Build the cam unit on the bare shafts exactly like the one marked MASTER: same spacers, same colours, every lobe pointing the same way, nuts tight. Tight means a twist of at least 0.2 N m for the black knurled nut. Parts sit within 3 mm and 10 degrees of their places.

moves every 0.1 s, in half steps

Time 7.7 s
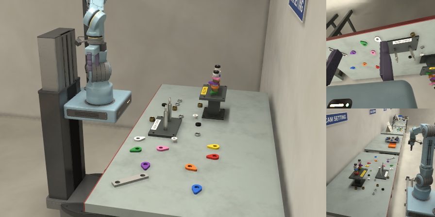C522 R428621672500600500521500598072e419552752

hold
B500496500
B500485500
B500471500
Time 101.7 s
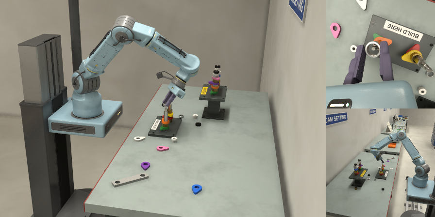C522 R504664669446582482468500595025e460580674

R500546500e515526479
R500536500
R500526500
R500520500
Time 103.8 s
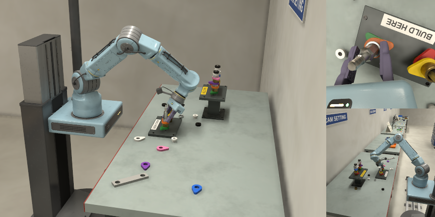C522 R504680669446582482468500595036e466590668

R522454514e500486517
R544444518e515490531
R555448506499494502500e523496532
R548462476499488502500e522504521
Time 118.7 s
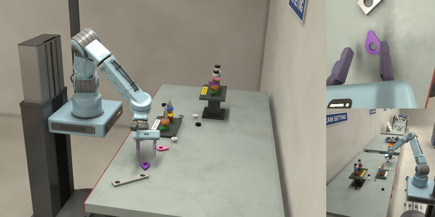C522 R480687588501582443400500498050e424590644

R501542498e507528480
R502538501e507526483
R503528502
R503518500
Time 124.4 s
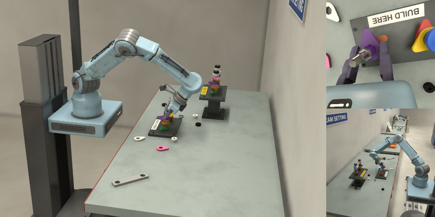C522 R505679671444582512521500598034e465592664

hold
R500500500500500500511
hold
hold
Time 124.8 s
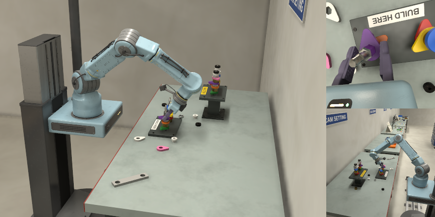C522 R505679671444582512520500598045e465592664

hold
R503490502
R510472503
R527454500
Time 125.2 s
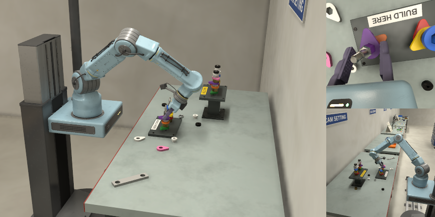C522 R506676671444582512521500598045e465591665

R548444493
R559448501501494498496
R558460525500488493500
R548480556497480488500
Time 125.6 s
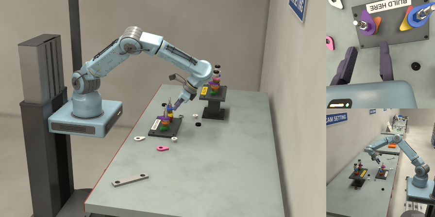C522 R518665672446583509516499599041e470591671

R534500585497474483500e513490532
R521518600499472482500e508490526
R513526604500470480500e508488526
R510534602503470480500e509492524
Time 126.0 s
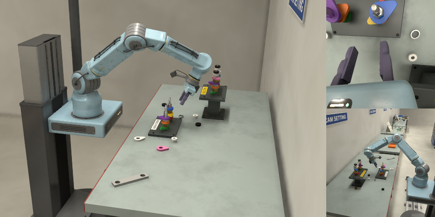C522 R523668693456590498495500600041e472588678

R505544598503470480500e513500522
R502552588503474482500
R500558577505476484500
R499554552504480488500
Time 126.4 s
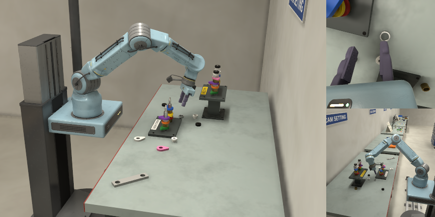C522 R524679712470595492474500597041e476590682

R498544526502488491500
R499532512502494494500
hold
hold
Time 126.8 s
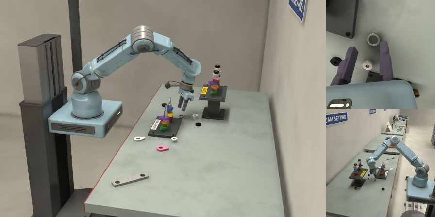C522 R524686716475596492468500595041e479592683

hold
hold
R501518498
R501536498500498500500
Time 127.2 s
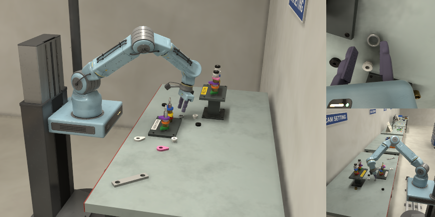C522 R524688716475596492468500595041e479593683

R503542500e517528490
R501538498
R500528497
R501520498
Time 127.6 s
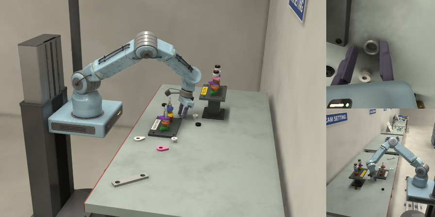C522 R524696716475596492468499595041e483598681

R501510498
R501506496500500500477
hold
hold
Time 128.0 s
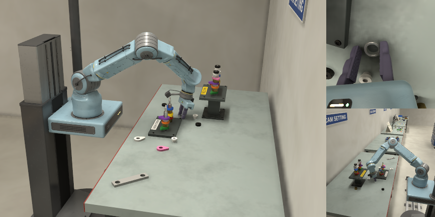C522 R524697715475596492468500595028e483599681

R500500500
hold
hold
hold
R500500500500500500490
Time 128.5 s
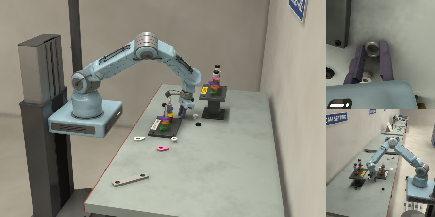C522 R524697715475596492468500595025e483599681

hold
hold
R500476500
R500450500
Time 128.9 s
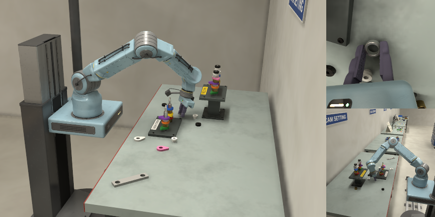C522 R524693715475597492468500595025e482598681

R496428492
R489416484e454448496
R480412473e444446491
R472416464500500500500e437444491
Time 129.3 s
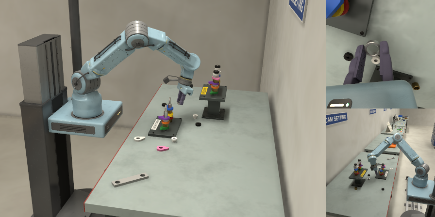C522 R521675711476597492468500595025e473587681

R469420457e434446491
R466422452e432450492
R460432446
R457444444
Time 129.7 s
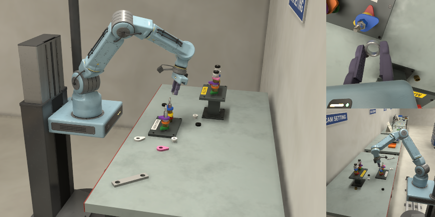C522 R513659700476597492468500595025e458576679

R467470453
R480498470
R490516483
R493522492
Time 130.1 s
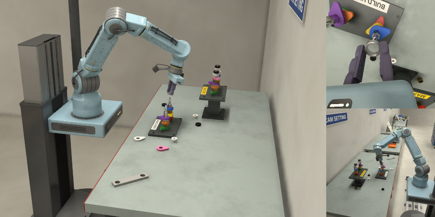C522 R509659694476597492468500595025e451572678

R497516498
hold
R500500500
hold
R500502500
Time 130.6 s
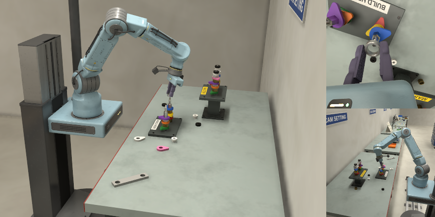C522 R509660694476597492468500595025e451573677

R500516500
R501530498
R503542500e519520481
R500544500e519522481
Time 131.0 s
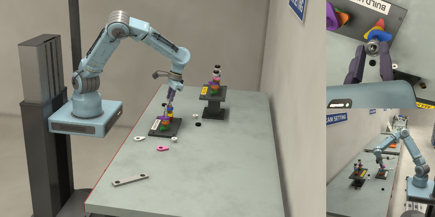C522 R509667694475597492468500595025e454576675

R500536500
R500524500
R500520500
R500520500
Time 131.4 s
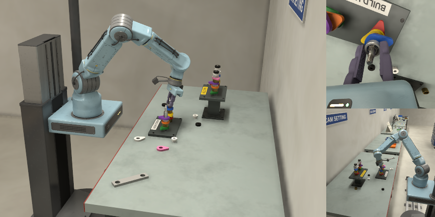C522 R509673694475597492468500595025e457579673

R500514500
R500508500
R500506500
hold
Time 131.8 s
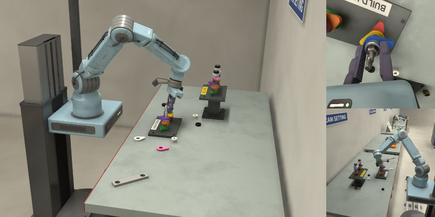C522 R509675694475597492468500595025e458580673

hold
R500500500500500500511
hold
hold
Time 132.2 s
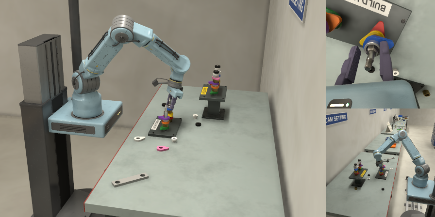C522 R509675694475597492468500595036e458580673

hold
R500498500
R500482503
R498460506
R498432506500498500500
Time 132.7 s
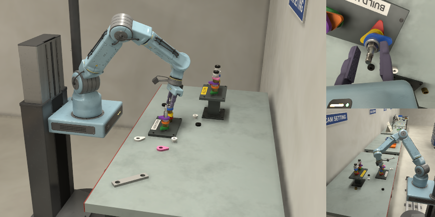C522 R509671694475597492468500595036e456578674

R501416508498494503505e471468526
R506438529496484509500
R512476554493472517500
R520506577488462523500
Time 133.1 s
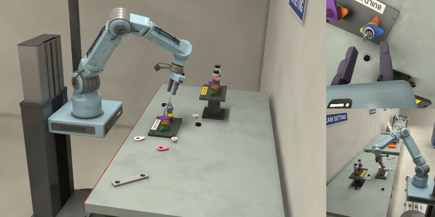C522 R510658700471595486456500590041e456574682

R524524589483454527500
R523536594480448527500
R524540589477448525500e591548589
R526542586472446524500e586552603
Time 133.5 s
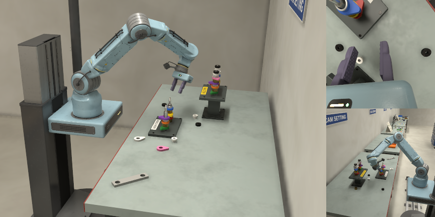C522 R515665720463583459426500568041e476582699

R530544584472446521500
R536542583470446517500
R544542582468446513500
R554540575467450511500
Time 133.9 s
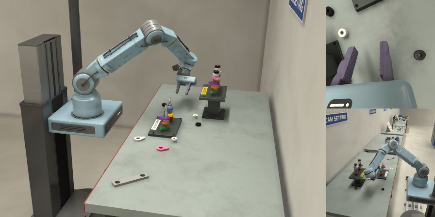C522 R523674738475566429406500533041e489594726

R563538569471454506500
R578532560479466505500e520566594
R588524545489480502500
R596516528
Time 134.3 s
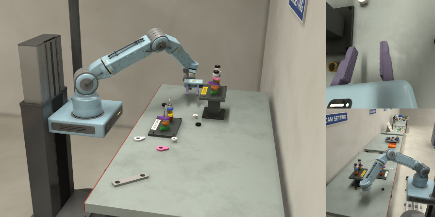C522 R539681751493552415400499508041e494608748

R597506517498498499500
R590502502
R584500494
R570500489
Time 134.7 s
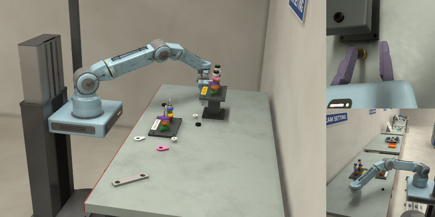C522 R559682753494551414400499507041e498624758

R557500487
R534500488
R515500493
hold
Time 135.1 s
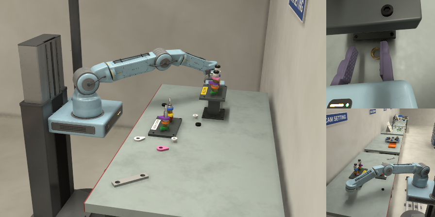C522 R567682751494551414400500507041e499634760

hold
R501518498
R501536498500498500500
R500544500
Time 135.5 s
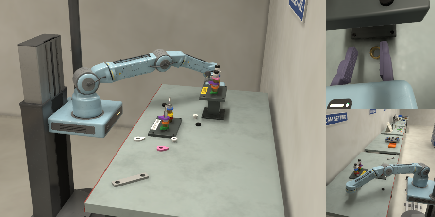C522 R567686751494551414400500506041e500636760

R500538500
R503528500
R503520500
R503512500
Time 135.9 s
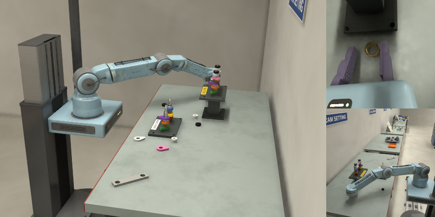C522 R567693751494551414400500506041e500641760

R503506500500500500477
R503502500
R503500500
hold
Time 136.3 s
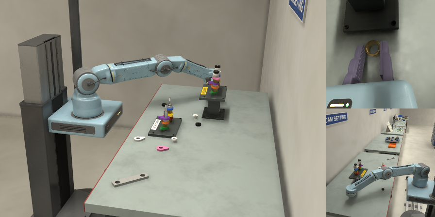C522 R568693751494551414400500506026e500643760

hold
hold
R500472500e499480494
R496446502500500500490e496456492
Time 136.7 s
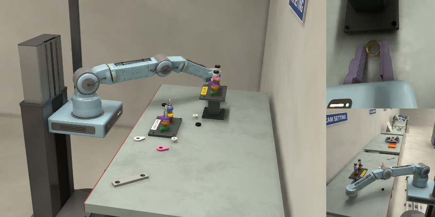C522 R568692751495551414400499506026e500641760

R474444505e492424487
R451458513
R434468511
R422476507
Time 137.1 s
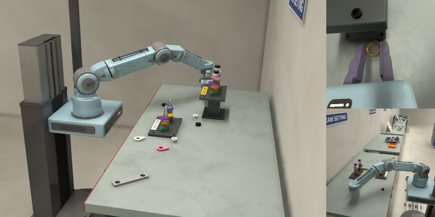C522 R558681753495551414400500506025e497623757

R417480498
R409478485e477416453
R407474471502504501500
R413468453502512501500
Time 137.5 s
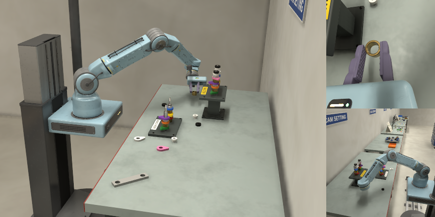C522 R539676750494551414400500506025e492604748

R418464440500520500500
R430462426500530500500
R440462419500536500500e481456431
R451462414500540500500e482462430
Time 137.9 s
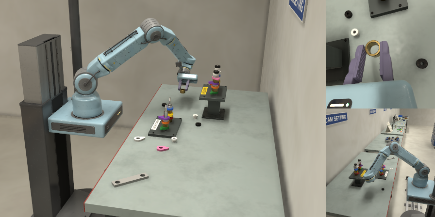C522 R524668735478552417403500526025e487591734

R459460410500542500500e478466432
R466460408500542503500e477470436
R470462403500544503500e476472438
R474464404500544500500e477476441
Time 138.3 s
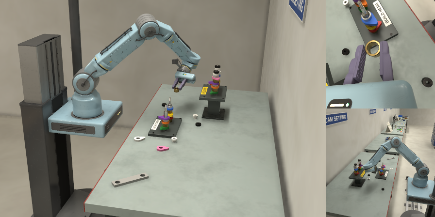C522 R515660715453551429416499555025e482584719

R477464403500542500500e477482443
R478466402500542500500e480486446
R481470401500542500500e484490448
R479478400500540500500e486498448
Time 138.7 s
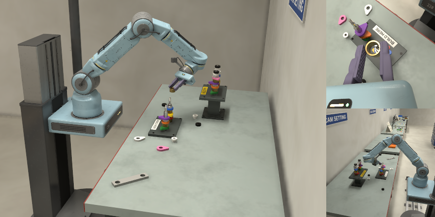C522 R510652693432552448439499579025e477581707

R476488401500538500500e489504447
R474504407500534500500e495510446
R478518422499530502500e501516448
R486530445499522502500
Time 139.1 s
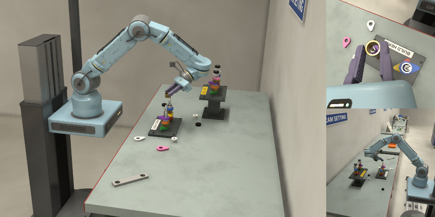C522 R505653673421551467461499592025e476583696

R493532465500514500500
R497520483
R501506496500502500500
hold
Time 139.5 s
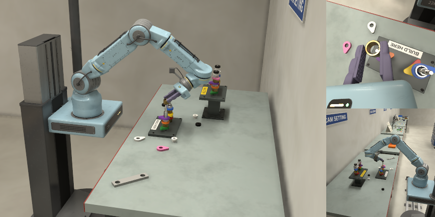C522 R504657669419551473468499595025e477586691

hold
R498514499
R498530499498500499500
R500542500
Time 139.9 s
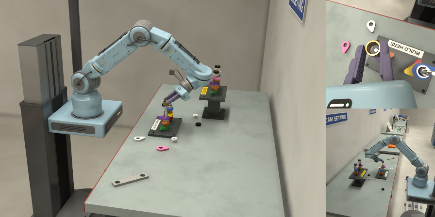C522 R504660669419551472468500595025e478587690

R499544502
R499536502
R500526500
R500520500
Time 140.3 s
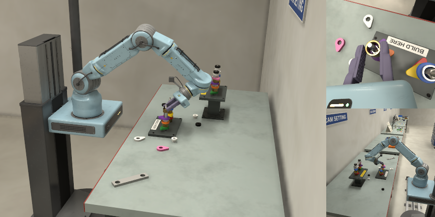C522 R504668669419551472468500595025e481591688

R500520500
R501520498
R500518500
R500512500e503510490
